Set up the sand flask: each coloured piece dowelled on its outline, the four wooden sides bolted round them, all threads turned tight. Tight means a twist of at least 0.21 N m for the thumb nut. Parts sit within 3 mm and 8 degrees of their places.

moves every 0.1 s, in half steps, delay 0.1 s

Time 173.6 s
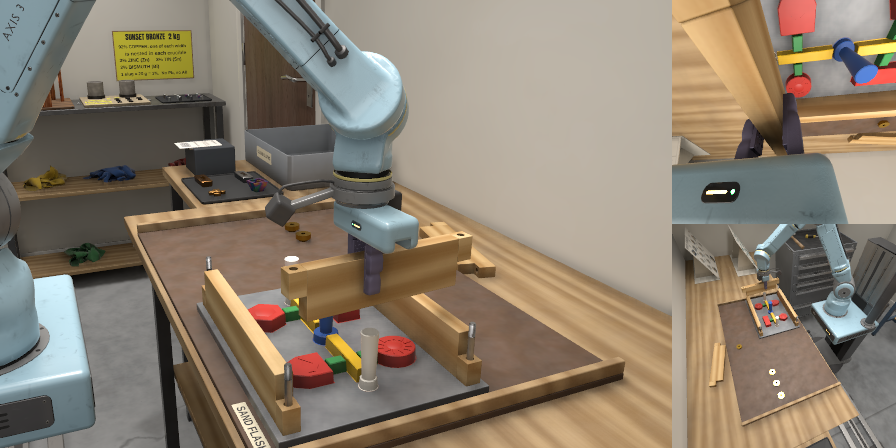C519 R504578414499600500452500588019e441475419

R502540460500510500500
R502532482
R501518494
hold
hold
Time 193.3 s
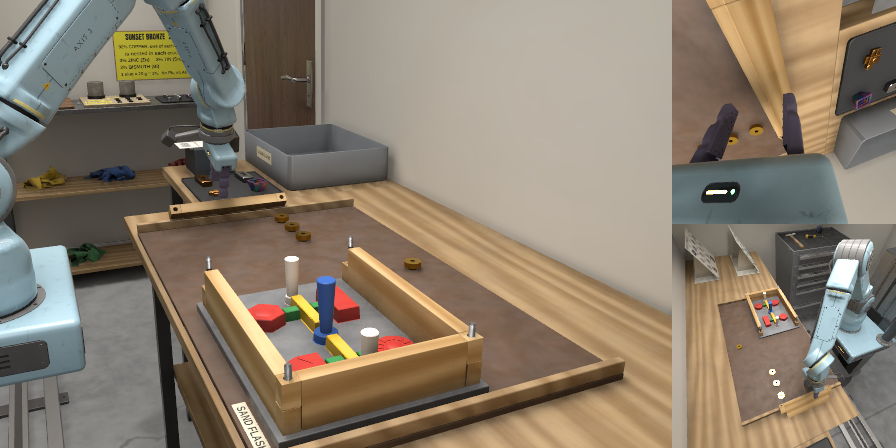C519 R436591577489596525461472588056e422485508

R500500500
hold
R500506498500500500481
R499520494
R499534494
R498542498
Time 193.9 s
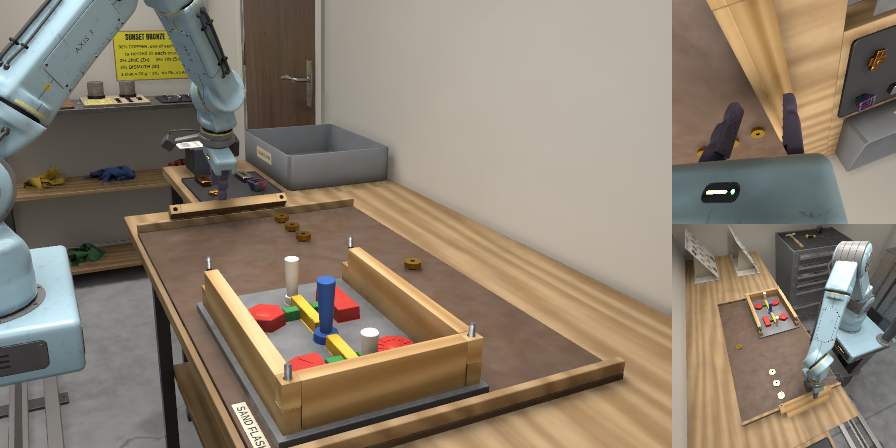C519 R436594576489596525461472588043e423486508

R496544501
R495538505502500500500
R496526509
R496512509498500500500
R494500509496500499500
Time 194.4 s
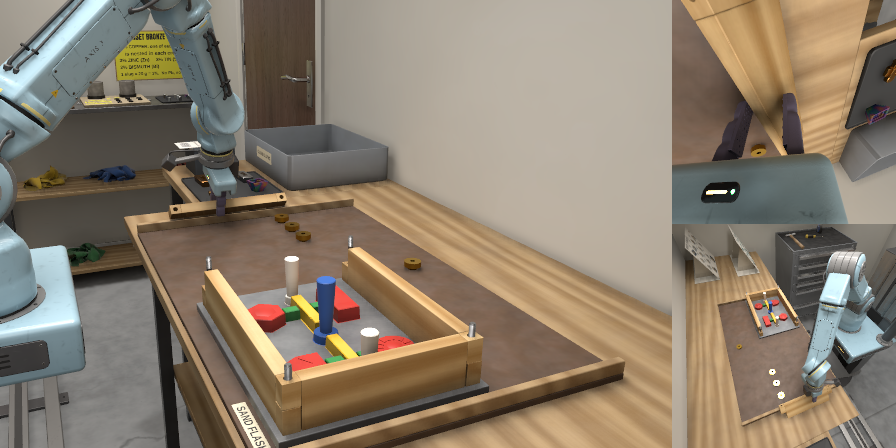C519 R435603577488596526461472588037e426492513

R494494511495500497500
R496494511491500496495
R496494509487500495500
R496496507485500493500
R496496511487500493500
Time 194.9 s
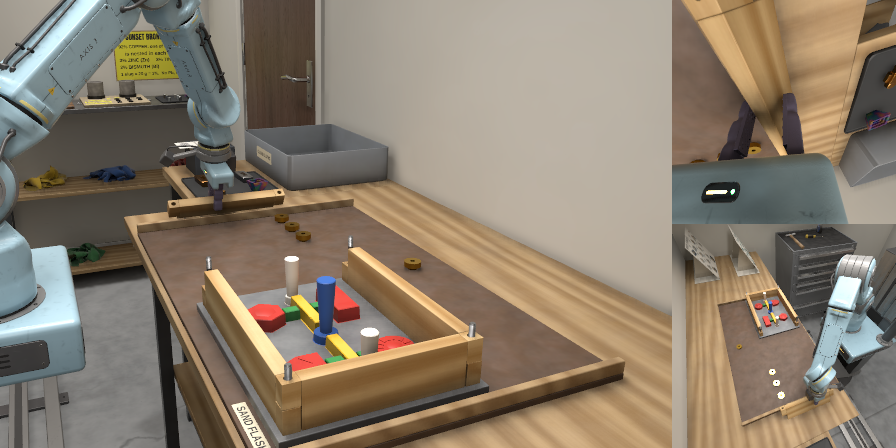C519 R434602580492598517460481590032e420492518

R493498513487500493495
R496504511485500493500
R496508511487500495500
R496512509489500496500
R496516507491500494500
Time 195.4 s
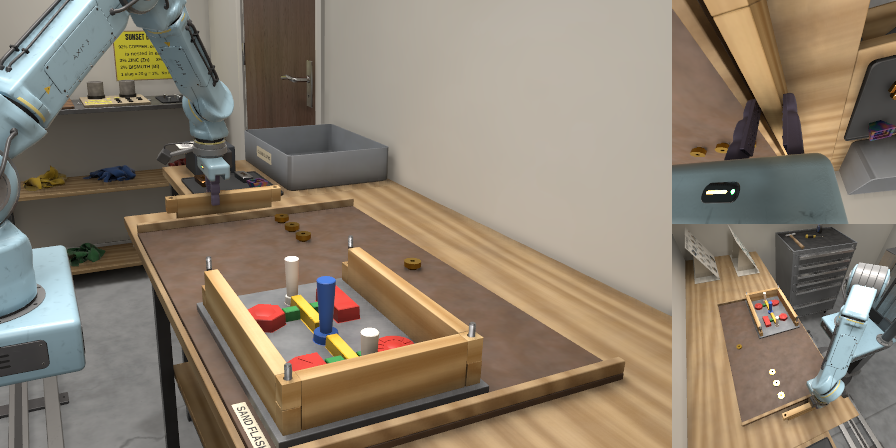C519 R433603583497600505459495591027e413494525

R497520505493500496500
R500520500494500499500
R500516498
R500510498
R503508497
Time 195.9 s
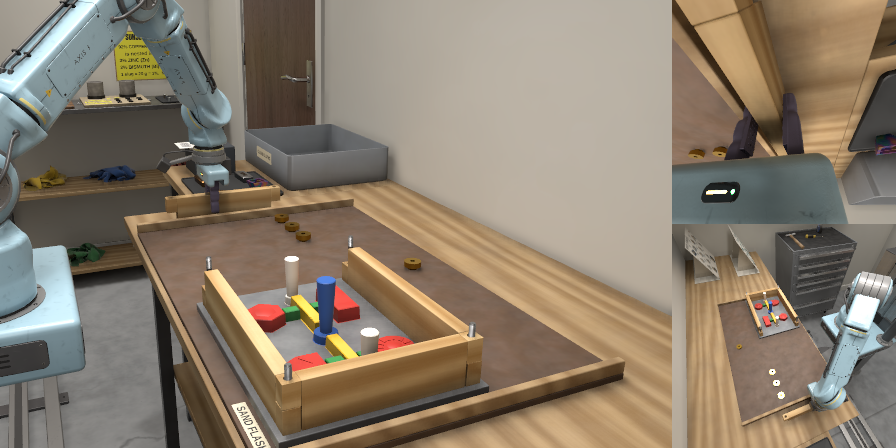C519 R432608584500600499459501591027e411498530

hold
hold
R500500500500500500473
hold
hold
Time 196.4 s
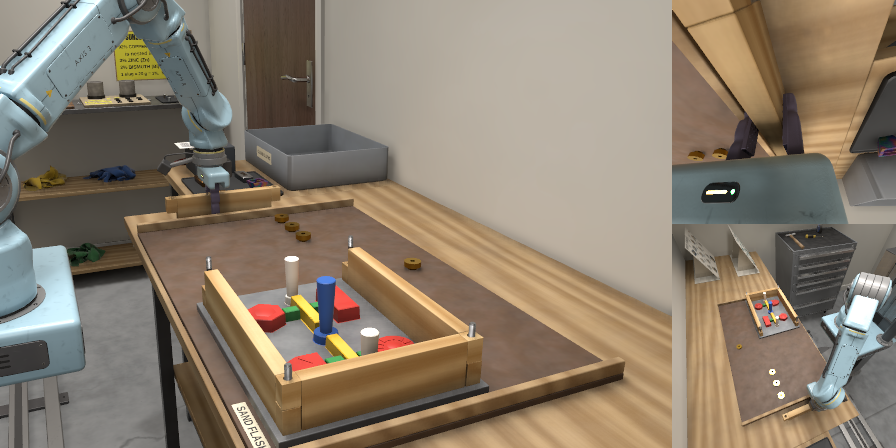C519 R432608583500600499459500591022e411498530

hold
hold
hold
R502480492
R506460481
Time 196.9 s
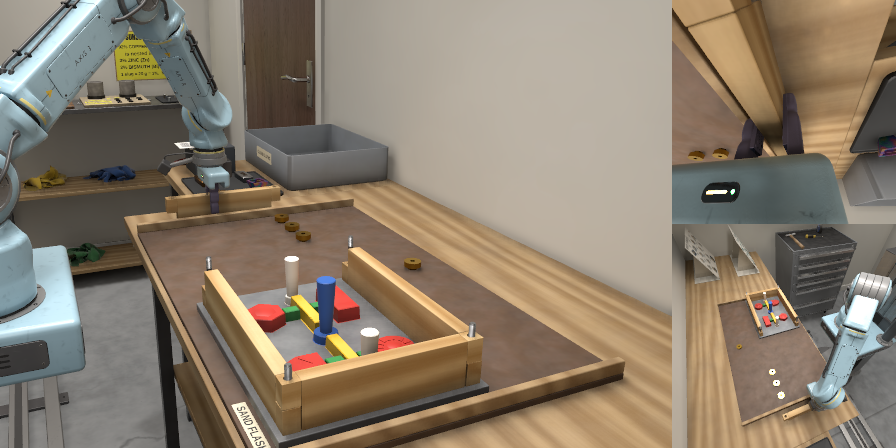C519 R432608583500600499459501591019e411498530

R515444460
R523440441
R529450422
R533464411
R536478407
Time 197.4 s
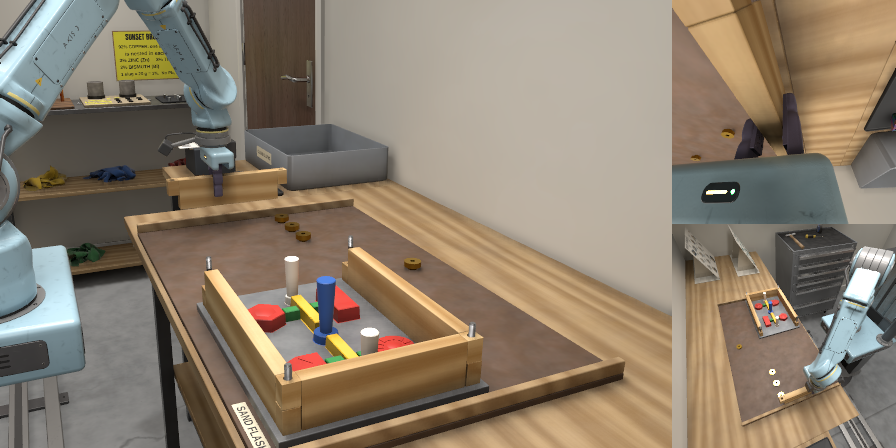C519 R438594568499600500459500591019e411486518

R537484404
R537488402
R534490405
R534490405
R537488404
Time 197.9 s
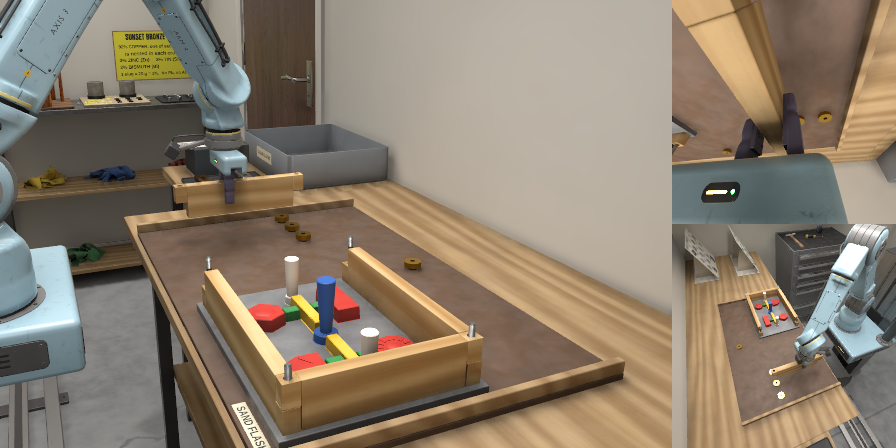C519 R447591542499600500459500591019e415477501

R537488402
R537488404
R537490404
R537490404
R536488406
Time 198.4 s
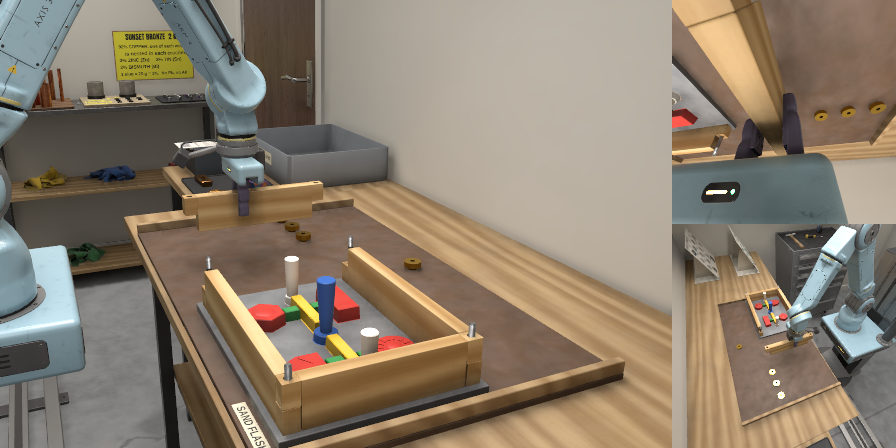C519 R457588515499600500459500591019e417472486

R536488406
R534490405
R534490407
R534492409
R532496419
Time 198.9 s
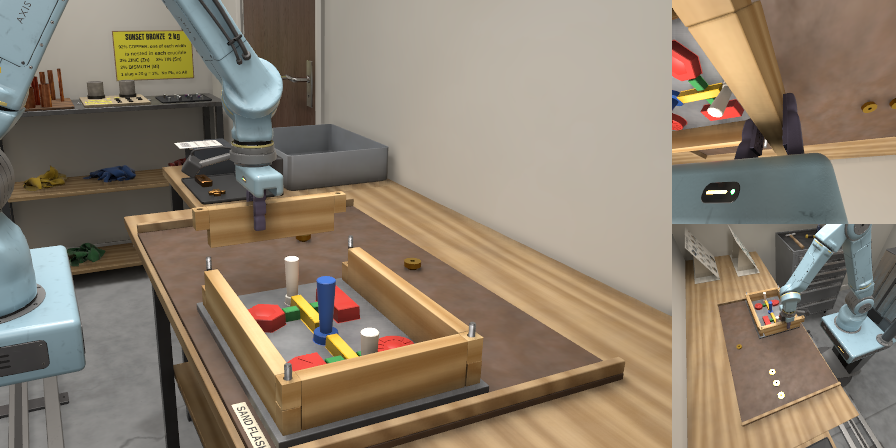C519 R467585488499600500459500591019e419470472

R523504441
R513510466
R508510483
hold
hold
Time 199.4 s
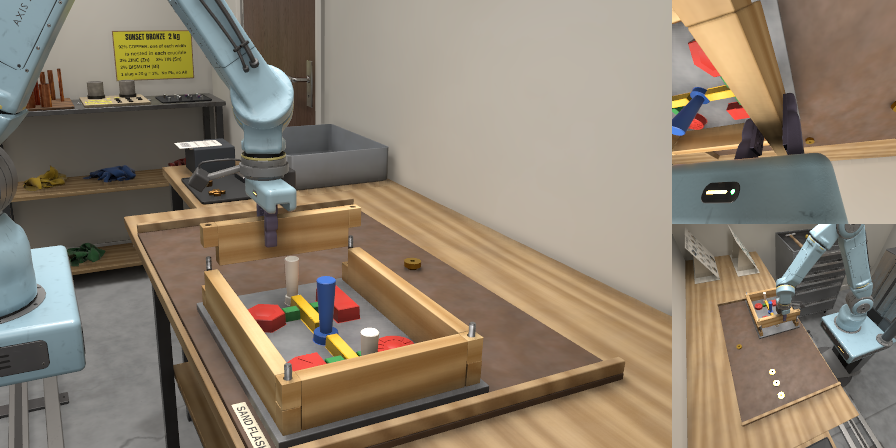C519 R471586477499600500459500591019e422471465

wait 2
R498500500
R496502499
R496506499
R498508500
R500510500
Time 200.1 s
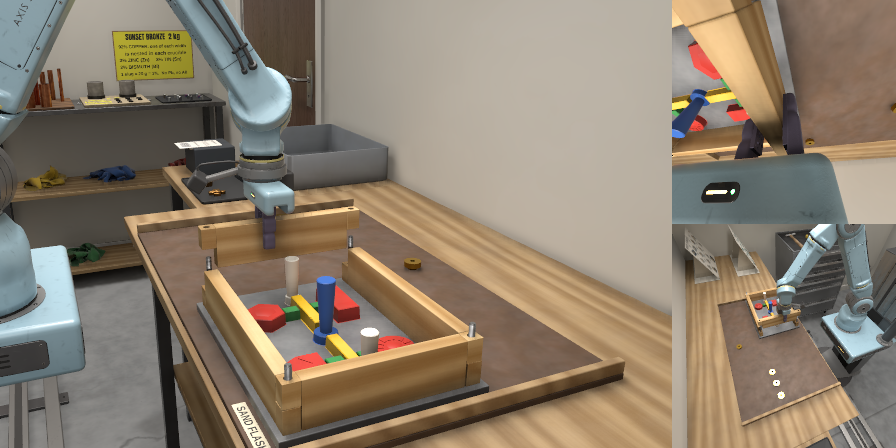C519 R471587477499600500459500591019e422471465

R500510500
R500512500
R500510500
R502510500500500498500
R502510500
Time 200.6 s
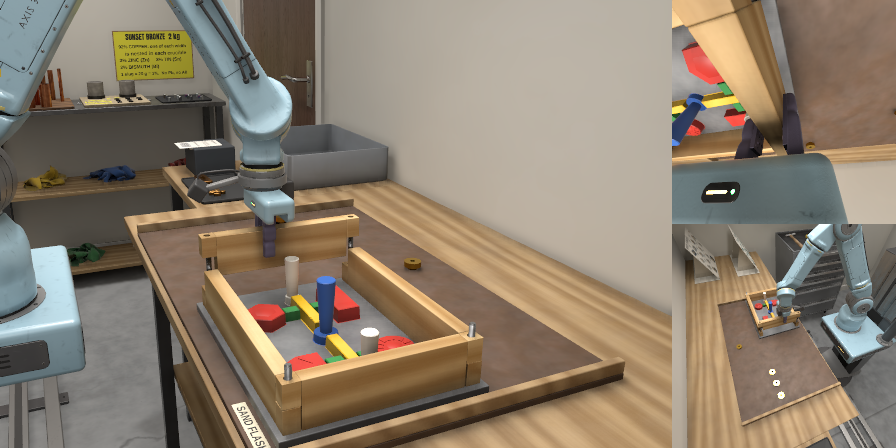C519 R471591477499600500459500591019e424473466

R500508500
R500506500
hold
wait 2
R498500500
R498502500499500496500
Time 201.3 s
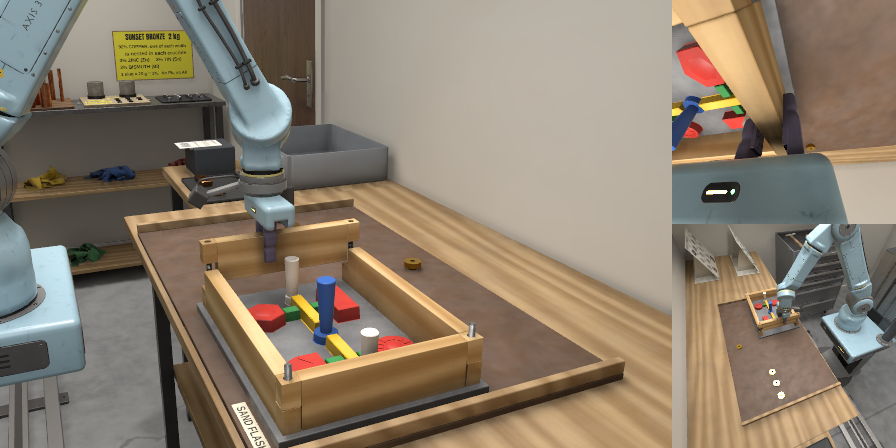C519 R471592477500600500459500591019e426473466

R498506500
R498508500498500498500
R498510500
R498508500
R498508500500500498500
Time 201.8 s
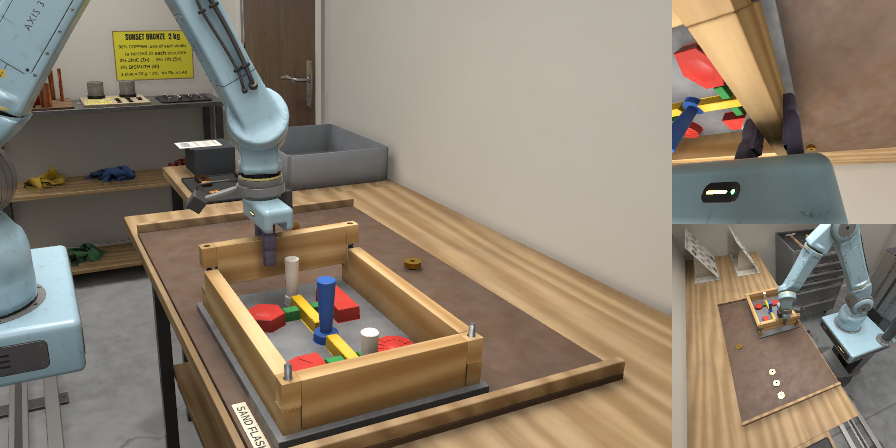C519 R471594477502600499459502591019e426474467

R498510500
R498510500
R498510500
R498506500
R498504500
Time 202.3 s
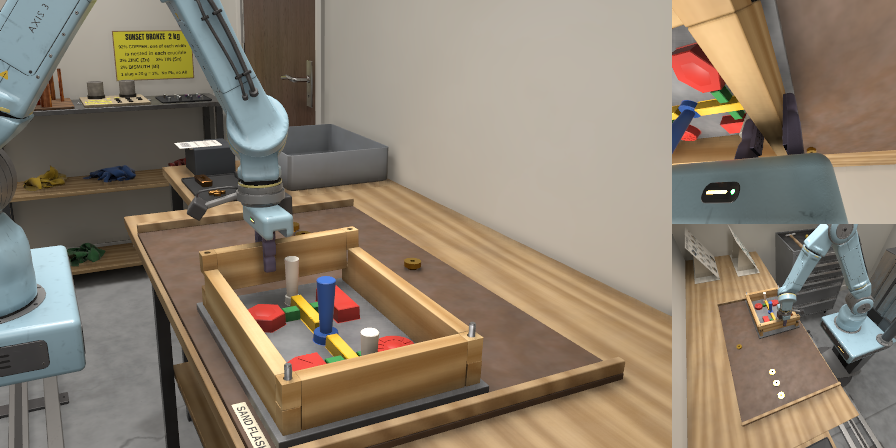C519 R471597477502600499459502591019e428475468

hold
hold
hold
R500510500500500500500
R500520500502500502500
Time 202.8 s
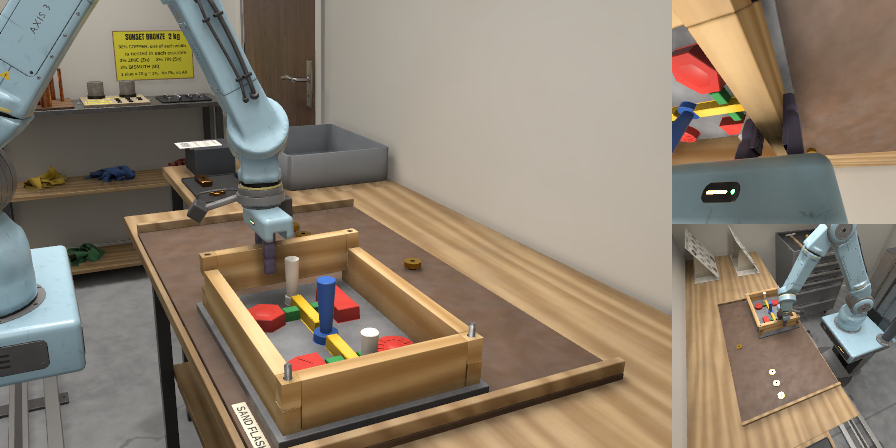C519 R471597477502600499459502591019e428475468

R500522500503500505500
R500520500
R502514500
R500508500
R500504500
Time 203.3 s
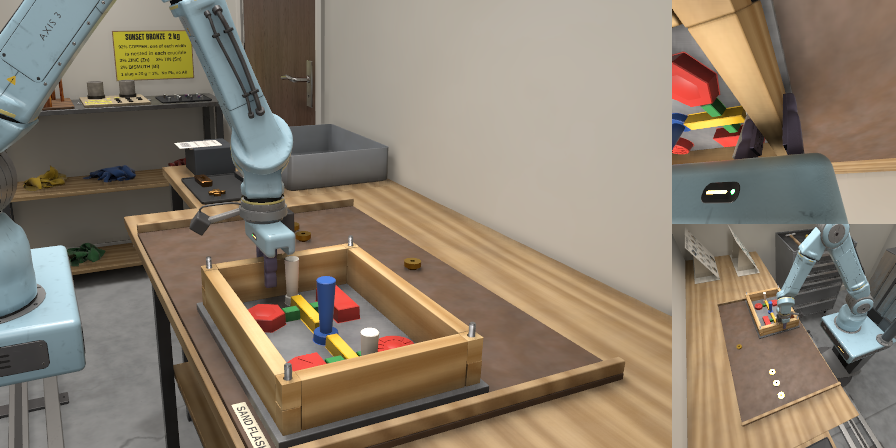C519 R471602477500600500459500591019e433479467

hold
hold
R500500500
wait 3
R500500500500500500510
R500500500500500500507
hold
hold
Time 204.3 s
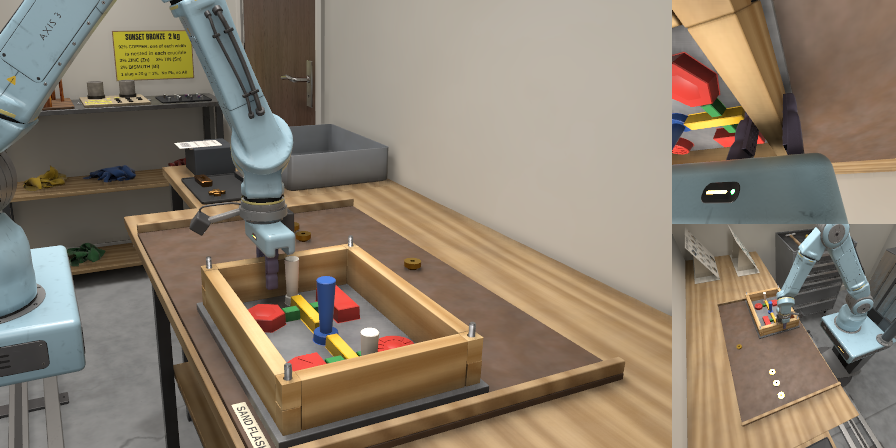C519 R471602477500600500459500591026e433479467

hold
R499498504
R497490505
R497472503
R500448502
R502424500
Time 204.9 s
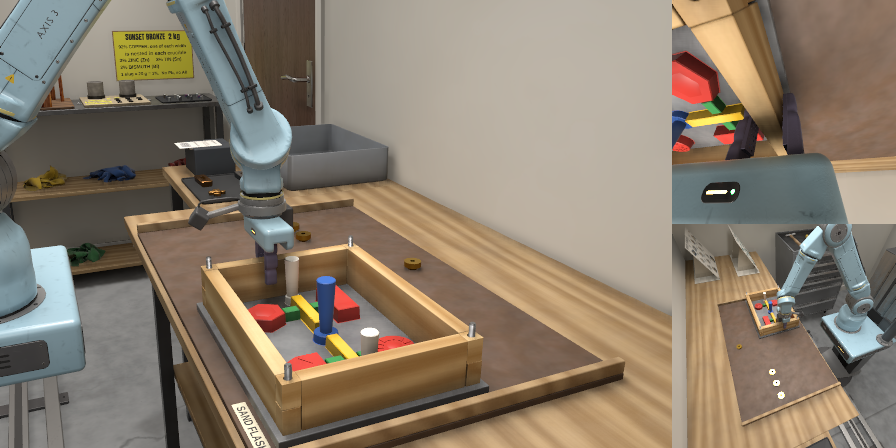C519 R470599477500600500459500591026e431477467

R518418510500488500500
R555442528500456502500
R586468547500428502500
R597488551502414500500
R595496551502408500510
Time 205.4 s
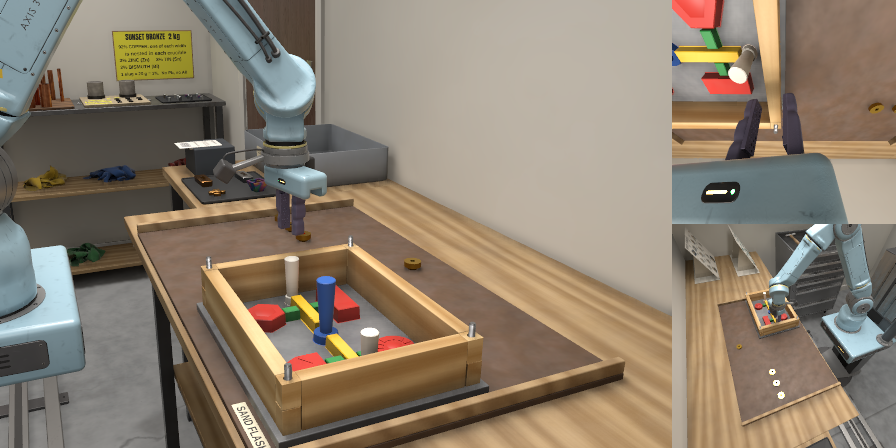C519 R481583483499600499434500575026e426474465

R592500548500408500500
R590504548500406498500
R588510547500404498500
R586524547500406500500
R584542547500406500500
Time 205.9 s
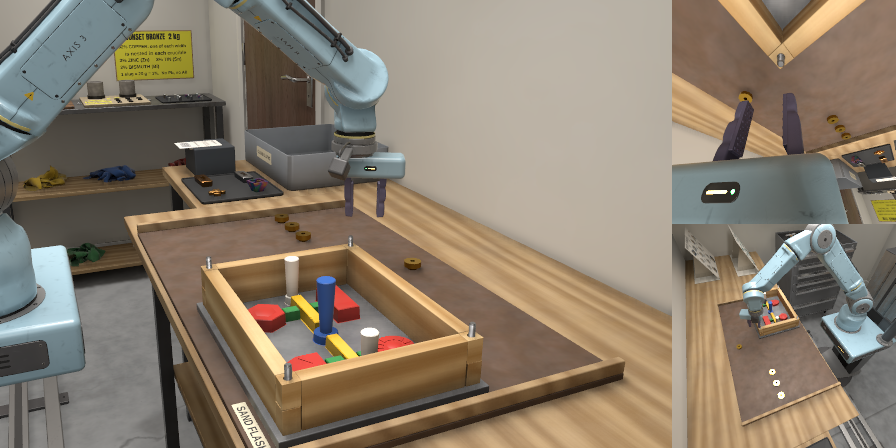C519 R507583496499600499400499496036e445488465

R579558541502412498500
R564566534502426498500
R548564526500446500500
R531552517500468500500
R518536510500486498500
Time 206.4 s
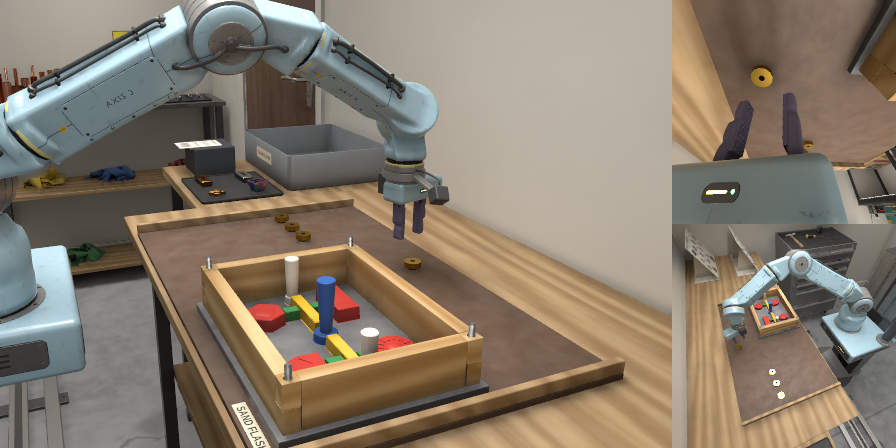C519 R526597506499600499429499430036e462512469

R507518504
hold
hold
hold
hold
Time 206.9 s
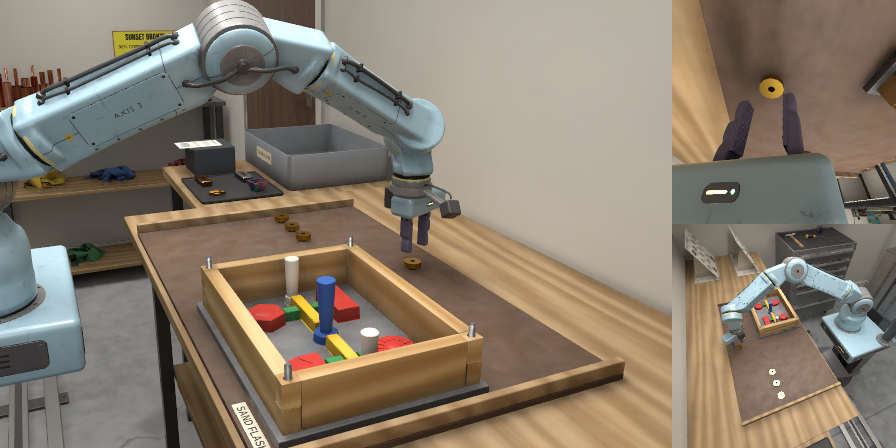C519 R528602507500600499433499425036e464516471

R500516500500498500500
R500532500
R498538500
R498532500
R502520500
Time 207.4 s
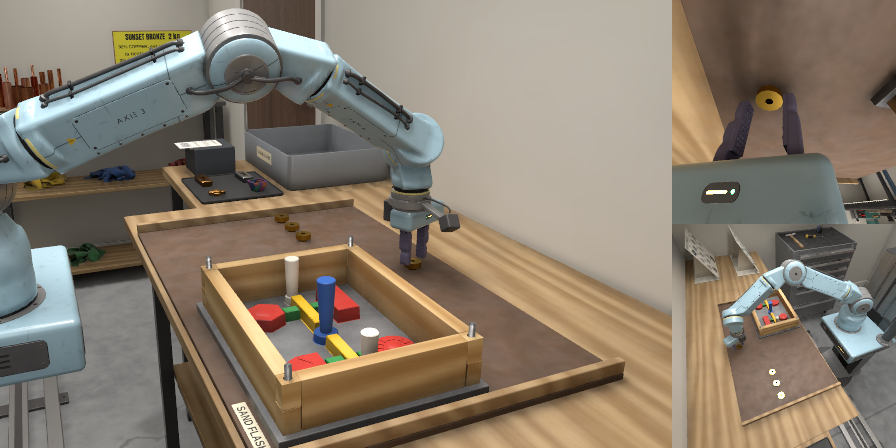C519 R528609507500600499434499425036e465519471

R503512503
hold
hold
R500500500502498500483
hold
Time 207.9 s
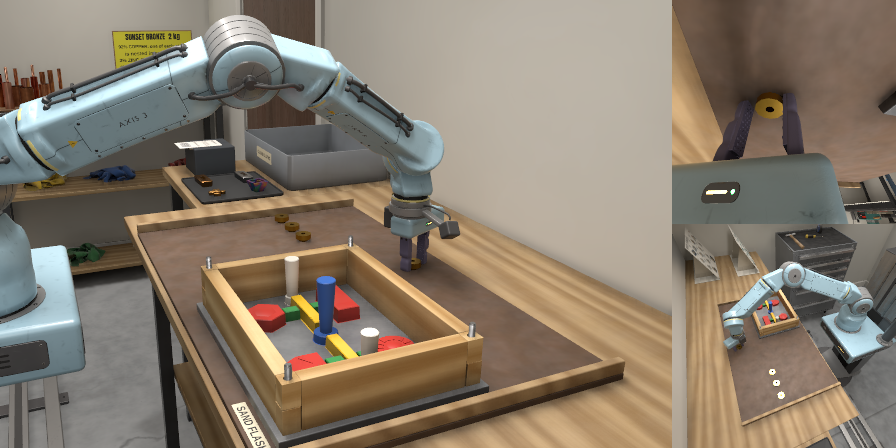C519 R528611508500600500434500425036e466521471

R500500498500500500500
hold
hold
hold
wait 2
R495482497500502500490
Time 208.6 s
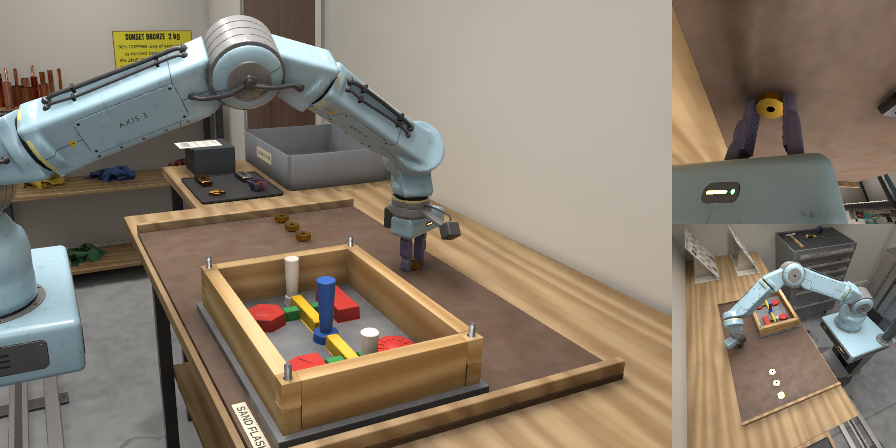C519 R528611507500600500435500424027e466521471

R489462494
R481440486500504500500
R474428478500508500500
R463422470500510500500
R455426464500512502500
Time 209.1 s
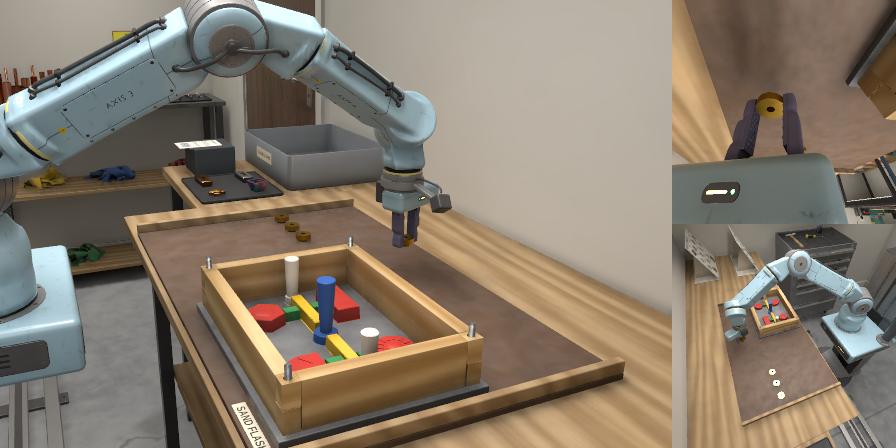C519 R523597503500600500431500428027e461510468

R444440457500512502500
R433458449500512500500
R432478447500512500500
R437492450500510502500
R453502461
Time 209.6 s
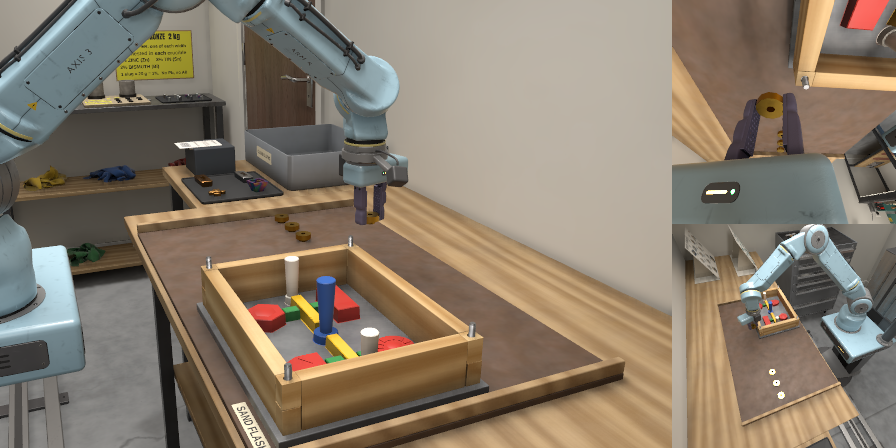C519 R506585491500600500423500436027e447491458

R470508475500502500500
R486506489
R495502497
R500502500
hold
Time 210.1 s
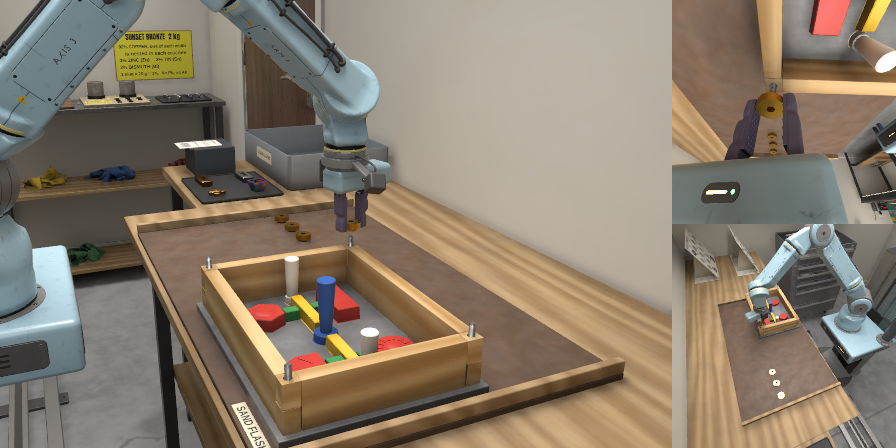C519 R501586486500600500422500437027e442486455

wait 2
R500502500
R500506500
R500510500
R500512500
R500510500
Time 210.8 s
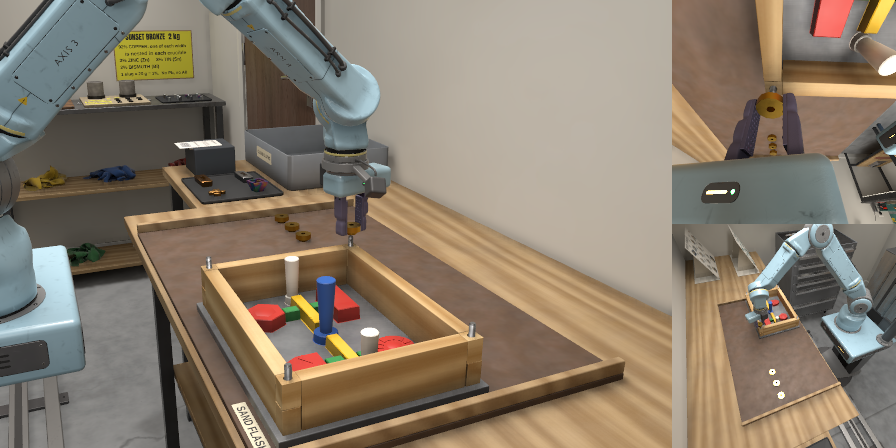C519 R501587486500600500422500437027e443487455

R500508500
R500508500
R500510500
R500510500
R500508500
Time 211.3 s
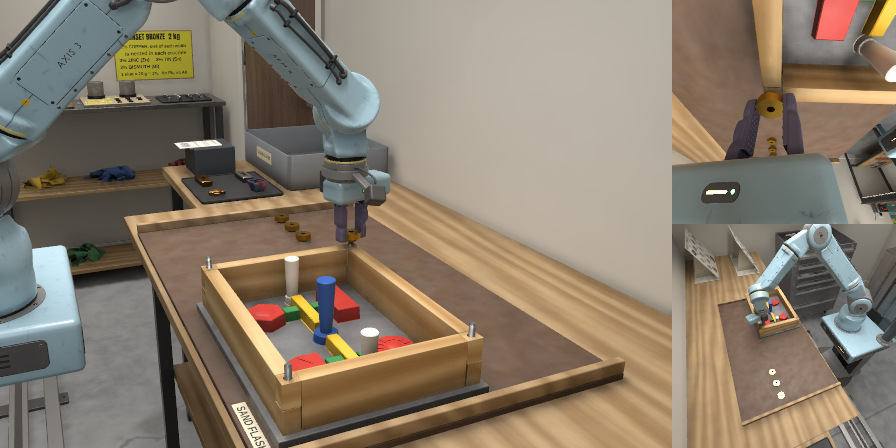C519 R501590486500600500422500437027e444488455

R500508500
R500506500
hold
hold
R500506502500532502507
R497504505500568502500e498498518
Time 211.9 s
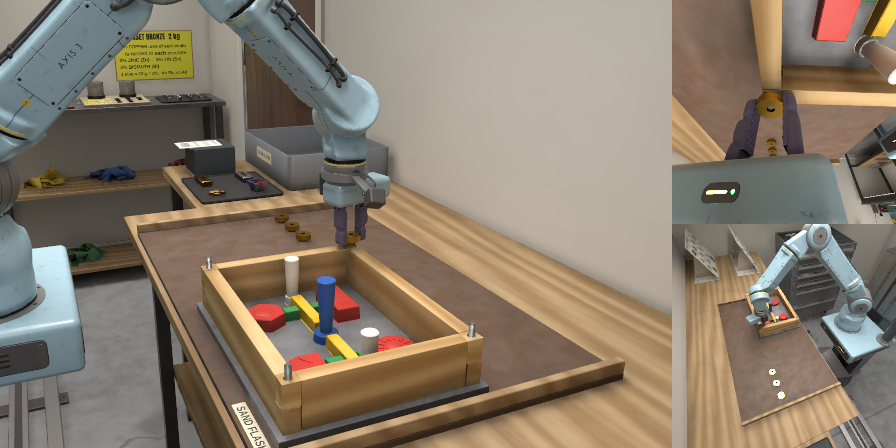C519 R501591486500600500420500439027e445489455

R498504508498590502500
R498504510498604500500
R501504513498608500500
R504502511500610500500
R506502511500610500500
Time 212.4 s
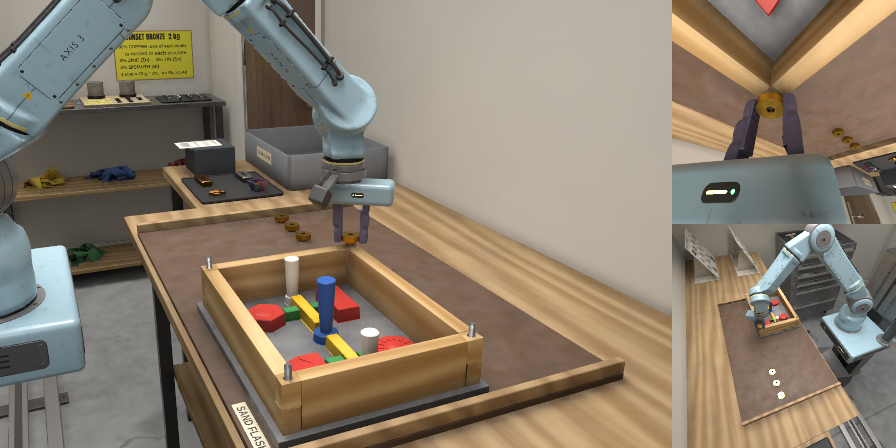C519 R500591489499600500403499525027e443487463

R508502510500610502500
R510502508500610502500
R511502506498608500500
R514502503498608500500
R514502501500610500500
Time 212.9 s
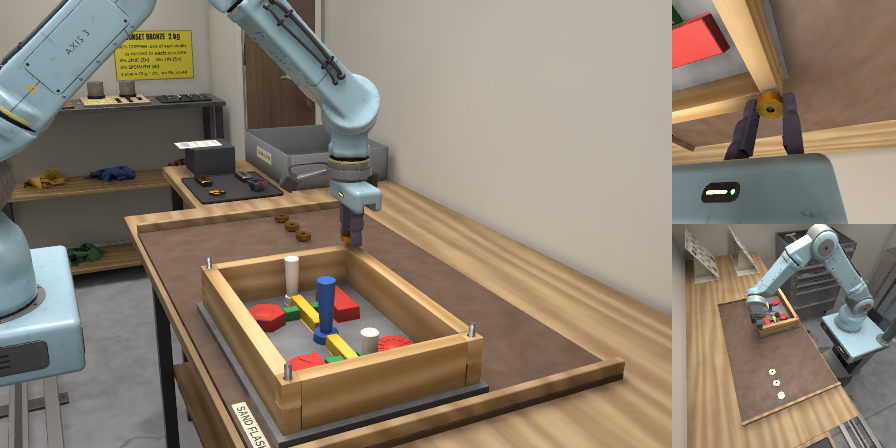C519 R502591492499600500472500596027e442487475

R513502499500608500500
R513500497500608502500
R511500494500610502500
R512500492498610500500
R508502490498608500500
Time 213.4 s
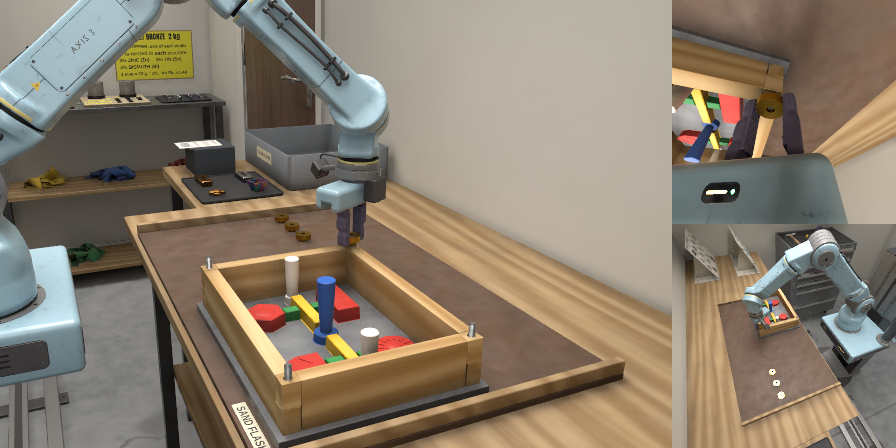C519 R506591491499600500569501572027e441490485

R506502489500606500500
R504502489500606500500
R502502488498608502500
R499502487498608502500
R496502489500608500500
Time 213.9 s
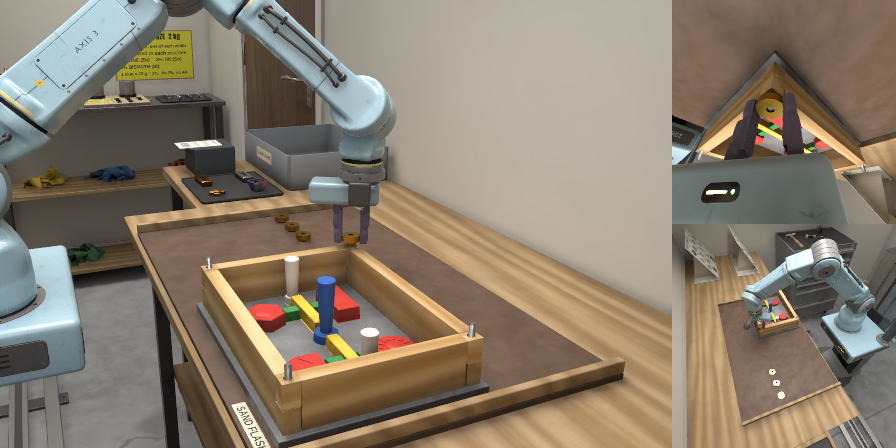C519 R507591487499600499598501479028e440493495

R494502489500610500500
R494502491498608500500
R491502494498608500500
R491502496500600500500
R495502497500564500500
